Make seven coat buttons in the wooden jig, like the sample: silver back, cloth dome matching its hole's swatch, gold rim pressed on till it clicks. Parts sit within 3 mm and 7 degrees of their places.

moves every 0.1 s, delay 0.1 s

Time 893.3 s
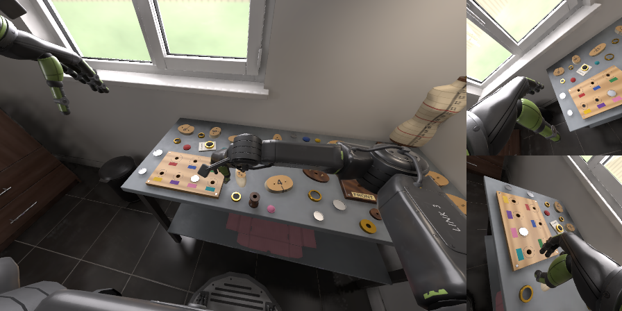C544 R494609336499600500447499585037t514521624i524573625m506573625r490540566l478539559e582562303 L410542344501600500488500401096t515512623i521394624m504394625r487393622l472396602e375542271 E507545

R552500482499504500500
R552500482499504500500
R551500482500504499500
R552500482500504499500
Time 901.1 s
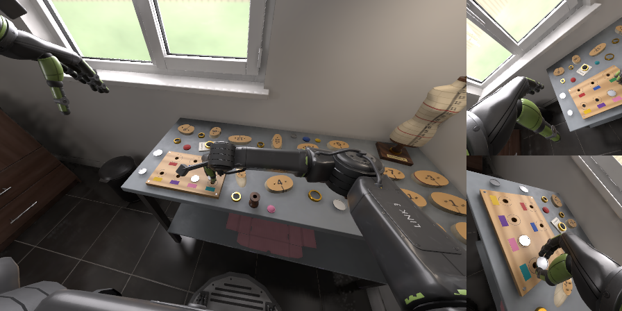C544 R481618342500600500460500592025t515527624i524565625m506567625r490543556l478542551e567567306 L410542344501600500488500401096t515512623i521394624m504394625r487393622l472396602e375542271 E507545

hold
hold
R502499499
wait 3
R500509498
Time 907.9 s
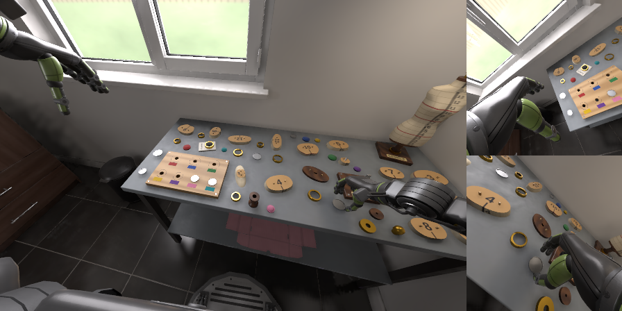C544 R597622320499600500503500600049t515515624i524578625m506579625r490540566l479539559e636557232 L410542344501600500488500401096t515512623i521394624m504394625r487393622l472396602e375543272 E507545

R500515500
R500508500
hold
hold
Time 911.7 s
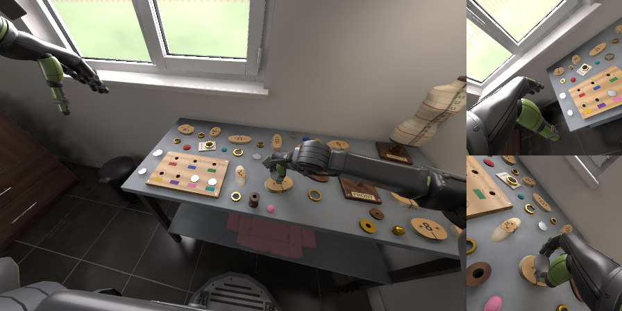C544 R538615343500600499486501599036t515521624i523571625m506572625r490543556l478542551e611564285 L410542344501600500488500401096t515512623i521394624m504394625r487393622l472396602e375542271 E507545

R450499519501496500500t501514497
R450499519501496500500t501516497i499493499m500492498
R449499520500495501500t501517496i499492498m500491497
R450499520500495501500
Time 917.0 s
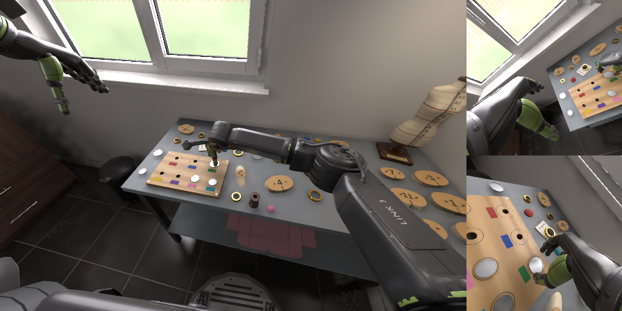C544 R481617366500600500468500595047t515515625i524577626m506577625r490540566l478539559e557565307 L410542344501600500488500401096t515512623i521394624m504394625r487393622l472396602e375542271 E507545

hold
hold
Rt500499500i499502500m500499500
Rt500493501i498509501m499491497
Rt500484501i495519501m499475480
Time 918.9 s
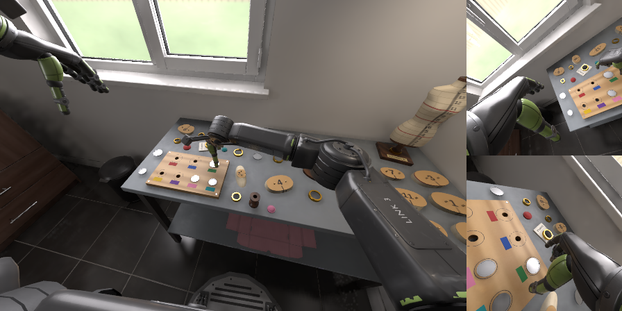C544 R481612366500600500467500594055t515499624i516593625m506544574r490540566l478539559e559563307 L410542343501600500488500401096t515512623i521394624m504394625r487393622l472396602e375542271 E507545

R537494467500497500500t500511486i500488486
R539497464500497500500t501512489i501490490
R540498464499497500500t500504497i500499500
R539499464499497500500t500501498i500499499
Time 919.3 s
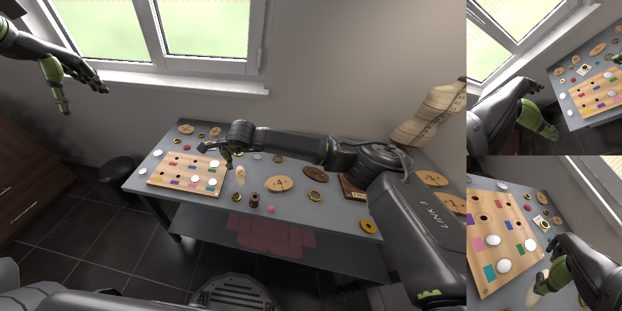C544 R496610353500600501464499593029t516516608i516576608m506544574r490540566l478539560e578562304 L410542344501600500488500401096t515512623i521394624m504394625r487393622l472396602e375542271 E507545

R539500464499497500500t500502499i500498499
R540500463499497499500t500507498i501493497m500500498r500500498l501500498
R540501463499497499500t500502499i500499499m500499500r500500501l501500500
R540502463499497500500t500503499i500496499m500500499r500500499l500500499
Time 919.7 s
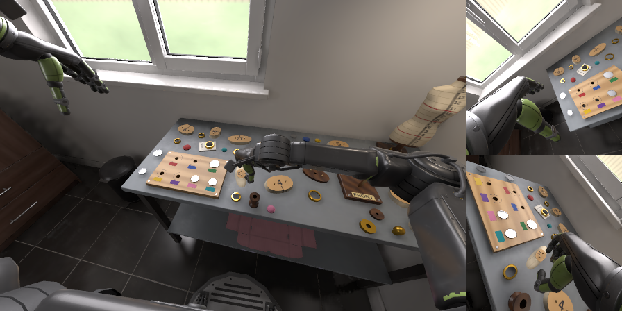C544 R513609337500600501459499591023t516520607i517573607m506544574r490540565l479539559e598562296 L410542344501600500488500401096t515512623i521394624m504394625r487393622l472396602e375543271 E507545

R539507464499497500500t501499500i500502501m500500501r500500501l500500501
R536514466499497500500
R529521472499497500500
R521524480499497500500t500499500
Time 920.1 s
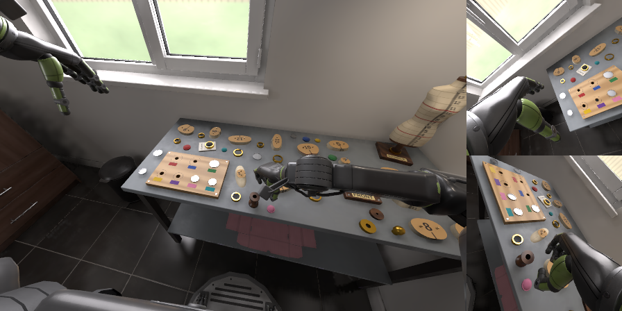C544 R529613322499600501455499590021t517522606i517572608m506544574r490540566l479539559e615563281 L410542344501600500488500401096t515512623i521394624m504394625r487393622l472396602e375543271 E507545

R513521488
R507515494500499500500
R503507497
hold
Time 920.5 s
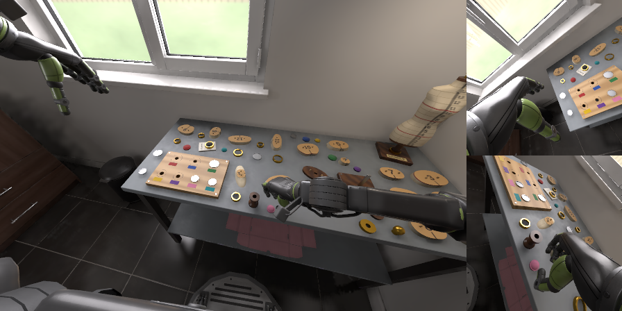C544 R535622317499600500453500588023t517521606i517573608m506544574r490540566l479539559e621567273 L410542344501600500488500401096t515512623i521394624m504394625r487393622l472396602e375543272 E507545

hold
R500507499
R500516499
R500522500
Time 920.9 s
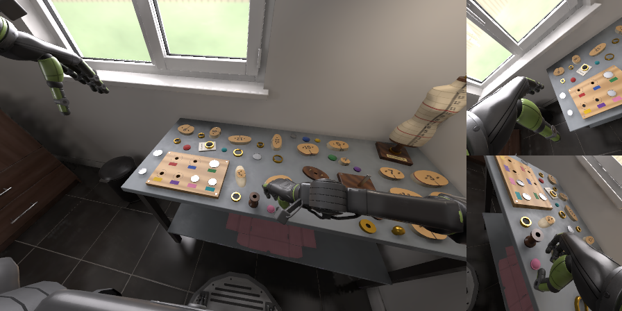C544 R535624316500600500453500588023t517521606i517573608m506544574r490540566l479539559e621568273 L410542344501600500488500401096t515512623i521394624m504394625r487393622l472396602e375543272 E507545

R501523500
R501517499
R500508499
R500503499
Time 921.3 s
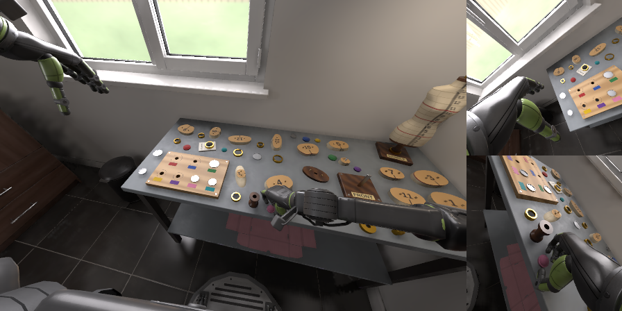C544 R535633317500600500453500588023t517521606i517573608m506544574r490540566l479539559e620573272 L410542344501600500488500401096t515512623i521394624m504394625r487393622l472396602e375543271 E507545

hold
hold
Rt500505500i500495500
hold
hold
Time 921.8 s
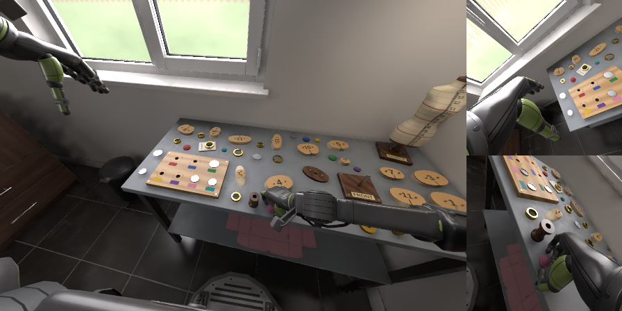C544 R535634317500600500453500588021t517522606i517572607m506544574r490540566l479539559e620574272 L410542344501600500488500401096t515512623i521394624m504394625r487393622l472396602e375543272 E507545

Rt500502500i500495500
hold
Rt500502500i500496500
Rt500499500i500499500
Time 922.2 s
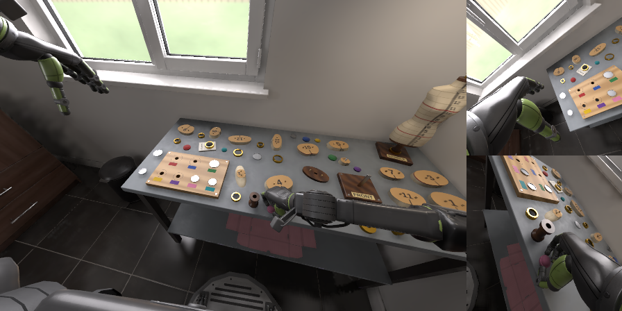C544 R535634317500600500453500588014t517526606i517566607m506543574r490540566l479539559e620574272 L410542344501600500488500401096t515512623i521394624m504394625r487393622l472396602e375543272 E507545

Rt500502499i500498499m500500498r500500498l500500499
Rt500503499i500497499m500500497r500500497l501500497
Rm500500497
Rt501504499i501495499m500500497r500500497l501500497
Rm500500497r500500497
Rm500500497l500500498
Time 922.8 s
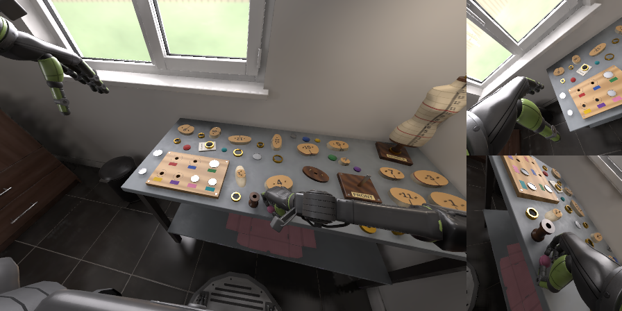C544 R535634317500600500453500588013t517527606i517566607m506544570r490540563l479539556e620574272 L410542344501600500488500401096t515512623i521394624m504394625r487393622l472396602e375543272 E507545

Rm500500497r500500497l500500498
hold
R501496499i501494498m500500497r500501497l500501498
R501490499
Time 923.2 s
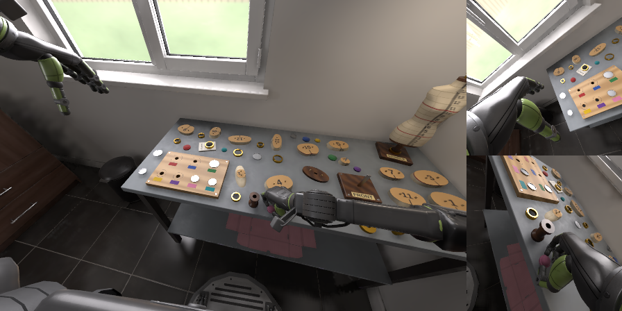C544 R535634317500600500453500588012t517527606i518566608m506544567r491540559l479539554e620574272 L410542344501600500488500401096t515512623i521394624m504394625r487393622l472396602e375543272 E507545

R500480500500499500500
R500469500m500501498r499501499l500501499
R492464503500498500500
R477465509500497500500
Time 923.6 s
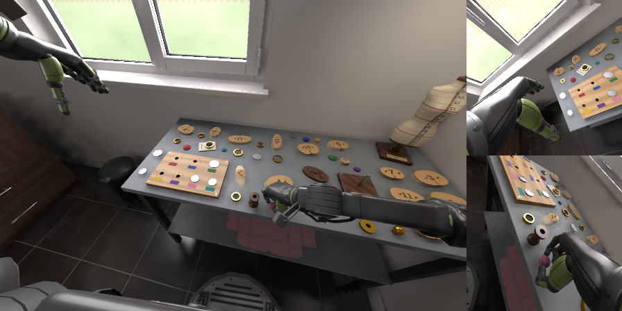C544 R535625317500600500452500588013t518527607i518565608m506544564r490541557l479540552e621569273 L410542344501600500488500401096t515512623i521394624m504394625r487393622l472396602e375543271 E507545

R464473515500497500500r500501499l500501499
R456485519500497500500
R451494520500497500500
R451498519500497500500
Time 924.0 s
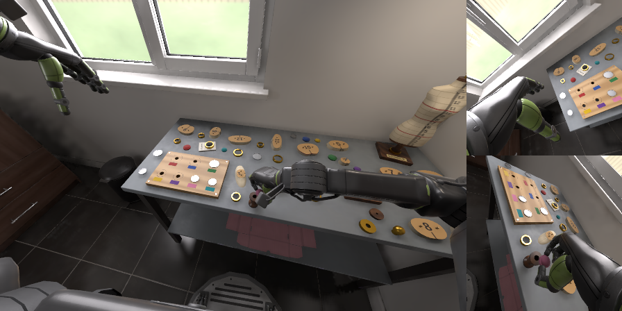C544 R521614323500600500448500585013t518527607i518565608m506545563r490542556l478542551e610565287 L410542344501600500488500401096t515512623i521394624m504394625r487393622l472396602e375543272 E507545

R452498519
R452498520501498500500
R452499520501497501500
R452499519501497501500
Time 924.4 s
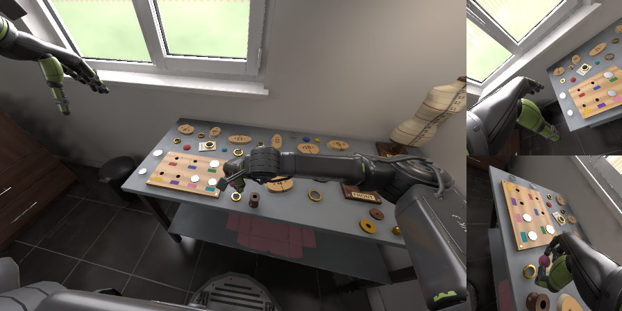C544 R499614332500600499445501583013t518527607i518565608m506545563r490542556l478542551e589566300 L410542344501600500488500401096t515512623i521394624m504394625r487393622l472396602e375543271 E507545

R452500520501497500500
R451502520501497500500
R455506518501497501500
R462510515501497501500
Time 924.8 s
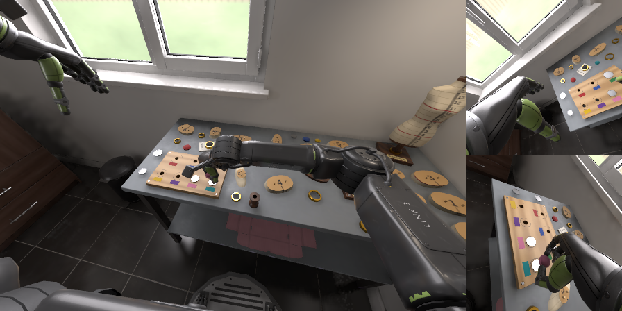C544 R477614341501600499441501581013t518527607i518565608m506545563r490542556l478542551e567565306 L410542344501600500488500401096t515512623i521394624m504394625r487393622l472396602e375542271 E507545

R473512512501498501500
R485511507501499501500
R493508503
hold
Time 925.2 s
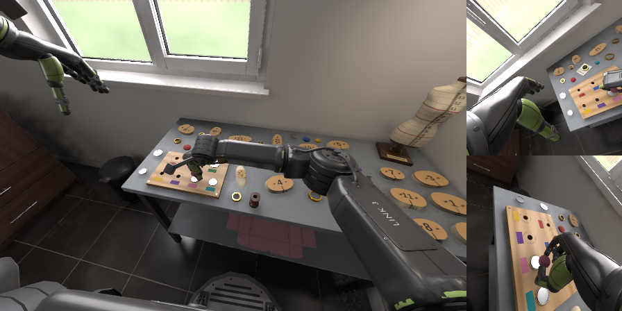C544 R464619346500600499438501579013t518527607i518565608m506545563r490542556l478542551e554567306 L410542344501600500488500401096t515512623i521394624m504394625r487393622l472396602e376542271 E507545

R501500500
hold
hold
R501505500
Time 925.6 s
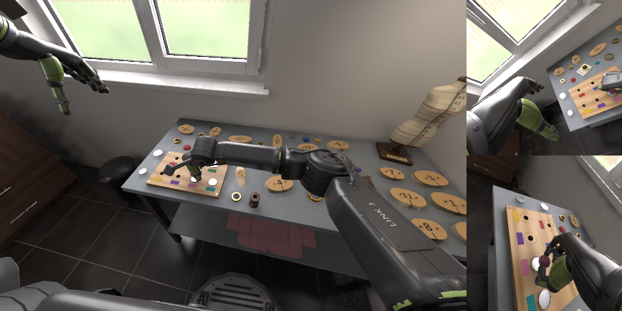C544 R463620346500600500438500579013t518527607i518565608m506545563r490542556l478542551e553568306 L410542344501600500488500401096t515512623i521394624m504394625r487393622l472396602e375542271 E507545

R501510500
R500513500
R501513500
R501510499
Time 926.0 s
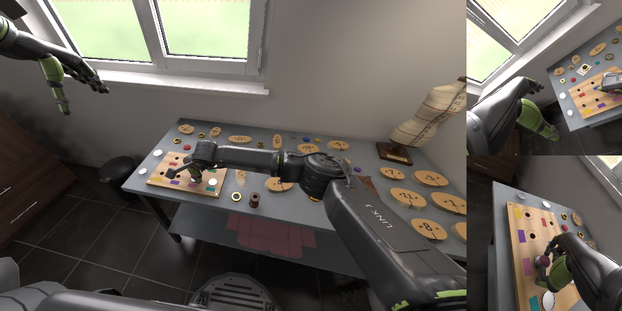C544 R463625347500600500438500579013t518527607i518565608m506545563r490542556l478542551e553570306 L410542344501600500488500401096t515512623i521394624m504394625r487393622l472396602e375542271 E507545

R501505499
hold
hold
hold
hold
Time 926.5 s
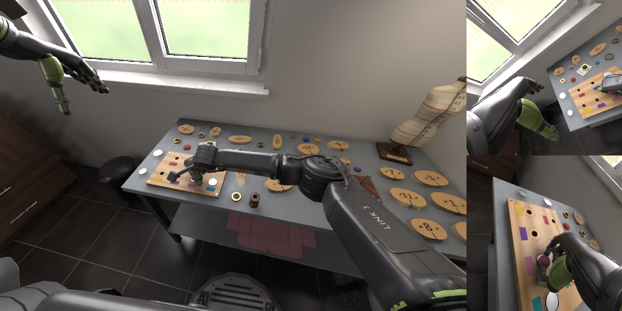C544 R463628347500600500438500579013t518527607i518565608m506545563r490542556l478542551e552572305 L410542344501600500488500401096t515512623i521394624m504394625r487393622l472396602e375542271 E507545

Rt499502499i500497499
Rt500501500i500499500
R501499499t500498500i500502500
Rt500495500i500504500
Rt499490500i499511499m500499503r500499502l500499501
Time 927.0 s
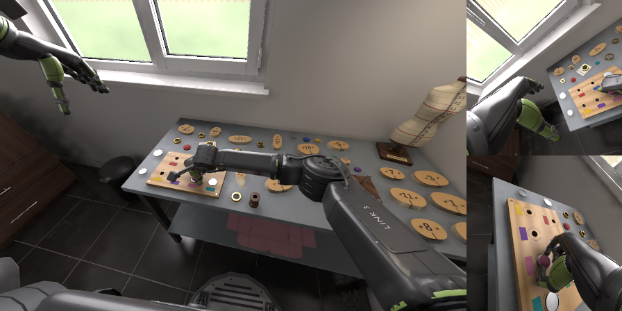C544 R463628347500600500438500579015t518526607i518567608m506545563r490542556l478542551e552572305 L410542344501600500488500401096t515512623i521394624m504394625r487393622l472396602e375542271 E507545

Rt498485508i498520511m500500506r500497503l501498505
Rt498483515i498519517m500499507r500499506l500499503
Rt501485515m500500506r500499504l501498504
Rt500492509i499512509m500500505r500500503l501498503
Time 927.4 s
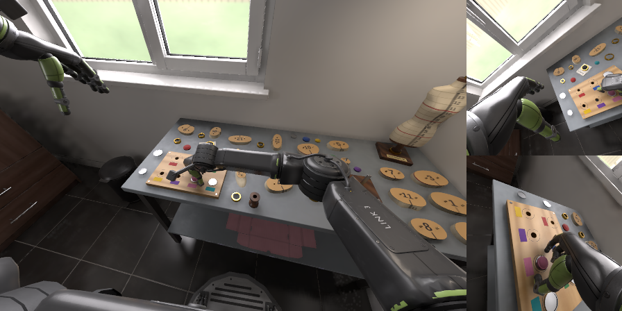C544 R463626347499600501438498578037t516509619i516579621m506544570r490540561l478540555e552571306 L410542344501600500488500401096t515512623i521394624m504394625r487393622l472396602e375543272 E507545

Rt500494504i500514503r500500502
Rt501492501i500504500m500500502r500500502l500500502
Rt501491500i500500499r500500502
Rt500496500i500499500r500500502l500501502
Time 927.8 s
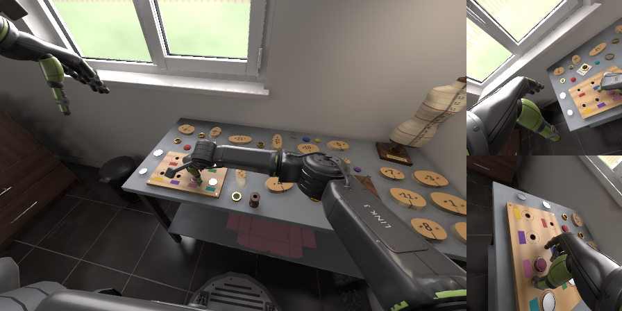C544 R463625348500600500438500579045t515508624i515594626m506544574r490540564l479539558e552570306 L410542344501600500488500401096t515512623i521394624m504394625r487393622l472396602e376543272 E507545

Rt500502501i500493501m500500498r500501499l500501499
Rt499500501i500495501m500500497r500500497l501500497
Rt499499500i500496500m500500497r500500497l501500497
R503508498t499498500m500500497r500500497l500501498
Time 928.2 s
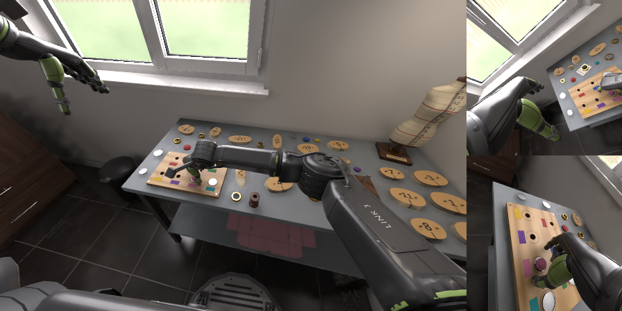C544 R463625348500600499438500579043t516510625i515591626m506544571r490540563l479539557e552570306 L410542344501600500488500401096t515512623i521394624m504394625r487393622l472396602e375543272 E507545

R503502498t499497500i500499500m500500497r500501498
R507491500501502500500t499495500i500499500r500501499
R514478501501505500500m501500500r500501501
R526473504501508500500t500494500i500501500m500500506r500500502l500500502
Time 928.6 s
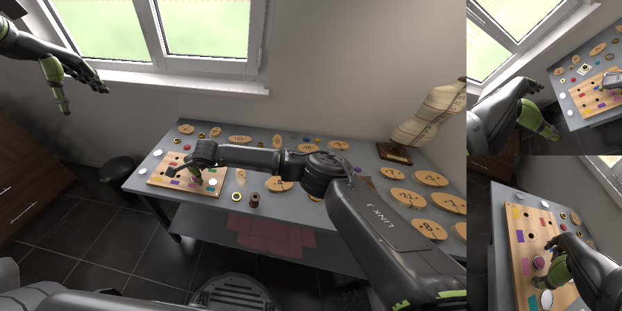C544 R465622347500600500440500580046t515507625i515591626m506544568r490541561l478540555e553569306 L410542344501600500488500401096t515512623i521394624m504394625r487393622l472396602e376542271 E507545

R540480506500511500500t500496500
R549488509500512500500r500500502e536497498
R552495510500512500500r500500502l500500502
R553499510500512500500
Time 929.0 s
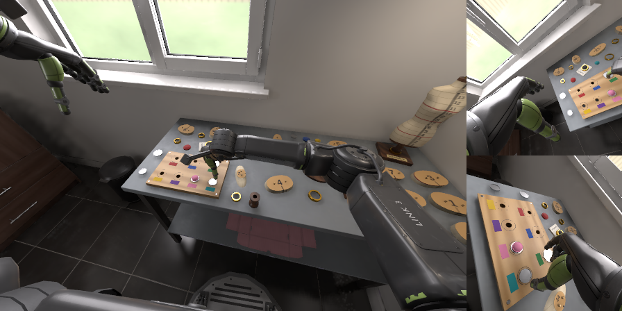C544 R483615351500600500454500589051t515502625i515592626m506544574r490541563l478540557e566565306 L410542344501600500488500401096t515512623i521394624m504394625r487393622l472396602e375542272 E507545

R552499509500512500500r500500502
R552499509500512500500l501499501
R553499510499512500500r500499502l501499501
R552499510499512500500
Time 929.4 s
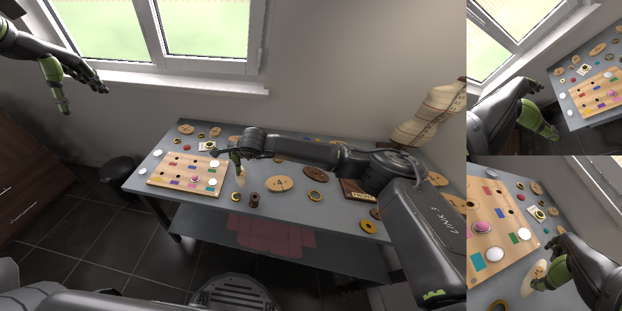C544 R506615355500600500471499596051t515502625i515592626m506544574r490541565l479540559e583565303 L410542344501600500488500401096t515512623i521394624m504394625r487393622l472396602e375542271 E507545

R552499510500512500500
R553499509500512499500
R553499509500512499500
R552499510500512500500
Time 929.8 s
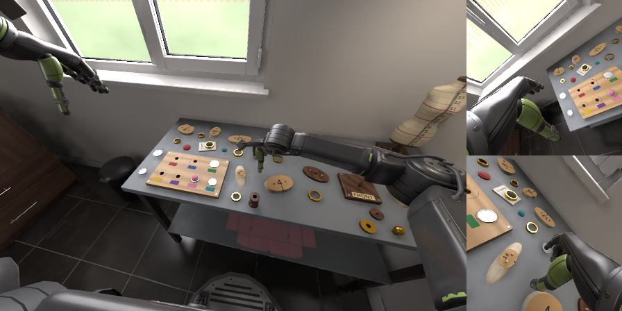C544 R529615360500600500490500599051t515502625i515592626m506544574r490540566l479539559e596564296 L410542344501600500488500401096t515512623i521394624m504394625r487393622l472396602e375543271 E507545

R552499510500512500500
R553499510500512500500
R552499510500512500500
R552499510500512500500
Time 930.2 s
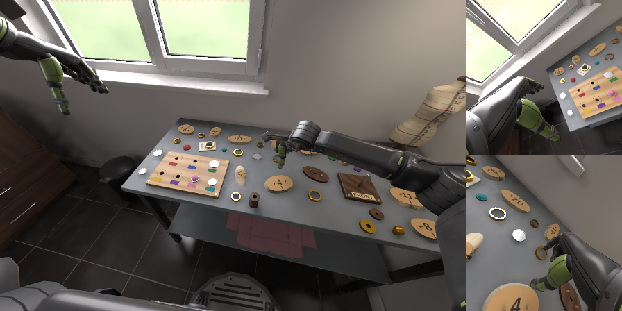C544 R552615365499600500508500600051t515502625i515592626m506544574r490540566l479539559e606563289 L410542344501600500488500401096t515512623i521394624m504394625r487393622l472396602e375543271 E507545

R552499510500512500500
R553499510500512499500
R552499509500512499500
R552499509501512500500
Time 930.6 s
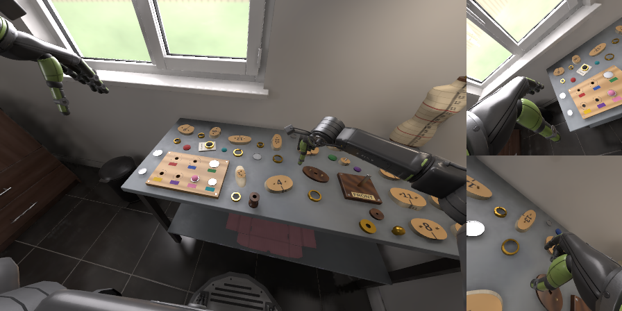C544 R575615370500600500527500596051t515502625i515592626m506544574r490540566l479539559e613562284 L410542344501600500488500401096t515512623i521394624m504394625r487393622l472396602e375543271 E507545

R553499510501512500500
R553500510500512500500
R552499510500512500500
R548499509500512500500
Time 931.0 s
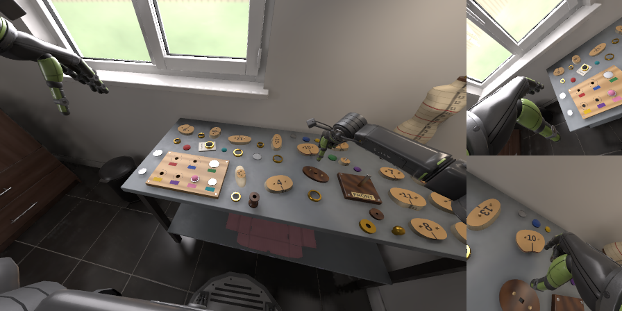C544 R598615374499600500544501590051t515502625i515592626m506544574r490540566l479539559e616562281 L410542344501600500488500401096t515512623i521394624m504394625r487393622l472396602e375543271 E507545

R542500508501512499500
R534500506501511499500
R523501504500507499500
R513500502500503500500
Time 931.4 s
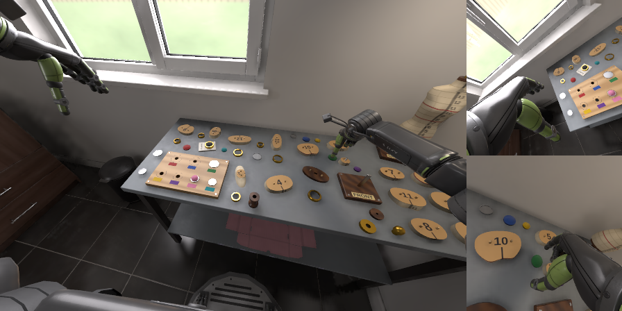C544 R615615378500600500558500581051t515502625i515592626m506544574r490540566l479539559e615562281 L410542344501600500488500401096t515512623i521394624m504394625r487393622l472396602e375543271 E507545

hold
R501499499
hold
hold
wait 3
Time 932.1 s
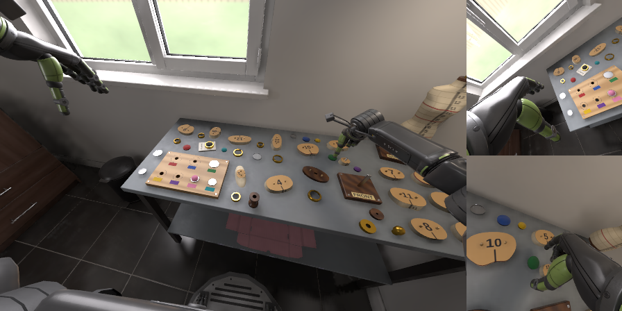C544 R617616378500600500559500581051t515502625i515592626m506544574r490540566l479539559e614562282 L410542344501600500488500401096t515512623i521394624m504394625r487393622l472396602e375543271 E507545

R499499499
hold
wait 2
R500508497
R500518496
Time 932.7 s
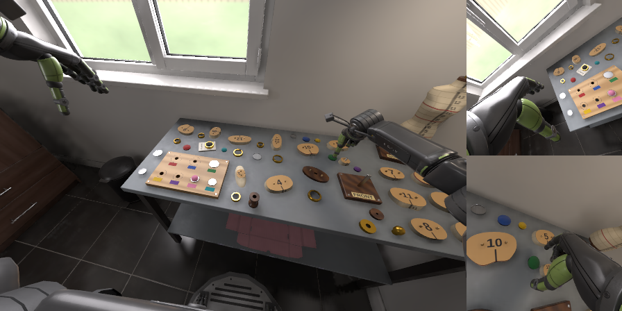C544 R617616378500600500559500581051t515502625i515592626m506544574r490540566l479539559e614562282 L410542344501600500488500401096t515512623i521394624m504394625r487393622l472396602e375543271 E507545

R500525497500501500500
R500525498
R500519499
R500510499
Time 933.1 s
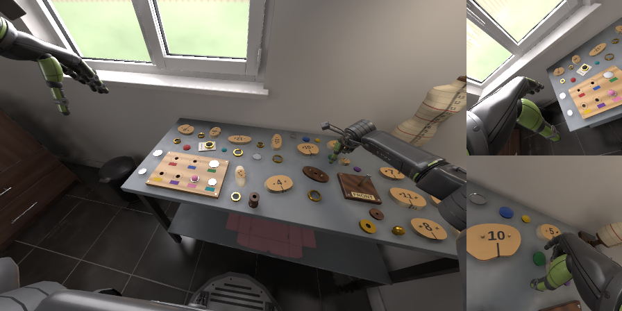C544 R616626377500600500560501580051t515502625i515592626m506544574r490540566l479539559e614566282 L410542344501600500488500401096t515512623i521394624m504394625r487393622l472396602e375543271 E507545

hold
hold
hold
hold
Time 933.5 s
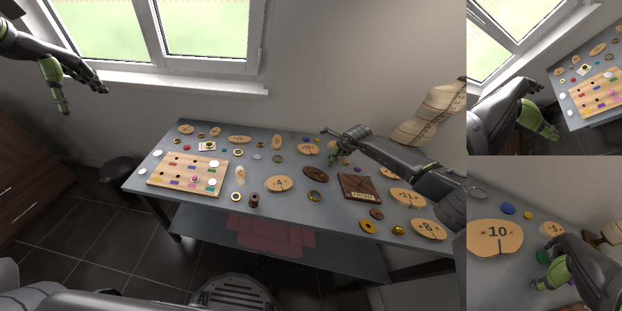C544 R616629377500600500560500580051t515502625i515592626m506544574r490540566l479539559e613567282 L410542344501600500488500401096t515512623i521394624m504394625r487393622l472396602e375543271 E507545

R498499496
R496499493
R495499491
R494499491
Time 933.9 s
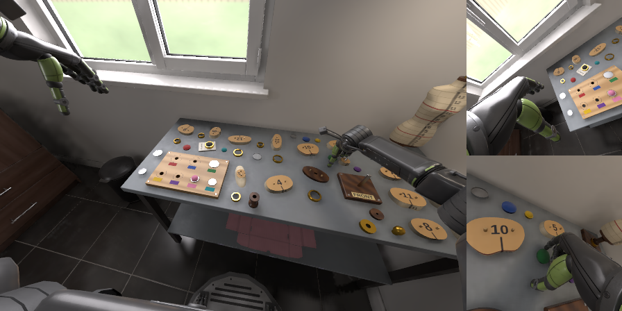C544 R615628376500600500560500580051t515502625i515592626m506544574r490540566l479539559e614567281 L410542344501600500488500401096t515512623i521394624m504394625r487393622l472396602e375543271 E507545

R495499491
R495499491
R494499491
R494499491
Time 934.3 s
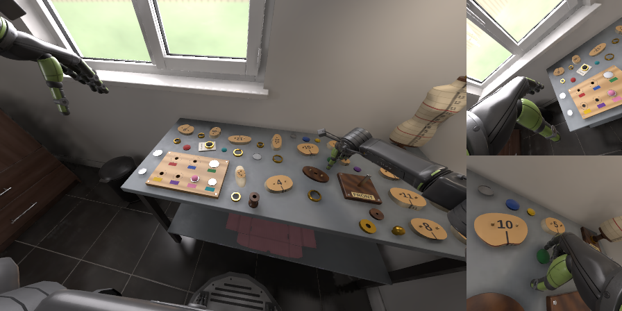C544 R613628372500600500560500580051t515502625i515592626m506544574r490540566l479539559e617567278 L410542344501600500488500401096t515512623i521394624m504394625r487393622l472396602e375543271 E507545

R494499492
R495499492
R498498495
R501495499
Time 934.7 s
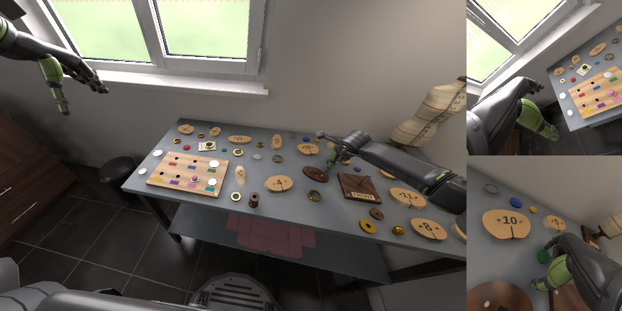C544 R610628369500600500560500580051t515502625i515592626m506544574r490540566l479539559e618567276 L410542344501600500488500401096t515512623i521394624m504394625r487393622l472396602e375543271 E507545

R501488501
R500484500
R500488499
hold
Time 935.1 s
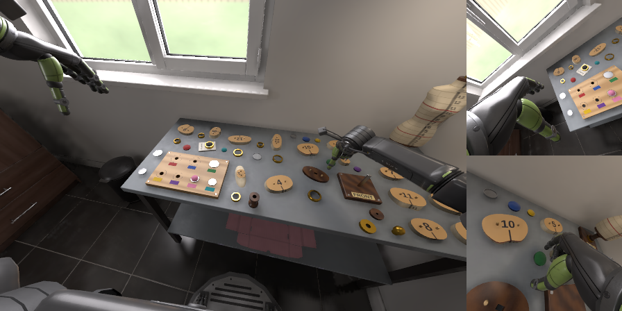C544 R610624369500600500560500580051t515502625i515592626m506544574r490540566l479539559e619565276 L410542344501600500488500401096t515512623i521394624m504394625r487393622l472396602e375543271 E507545

hold
hold
R500495499t501504497i500493492
R501490500t501509491i500489486
R505487504t501512483i501489483
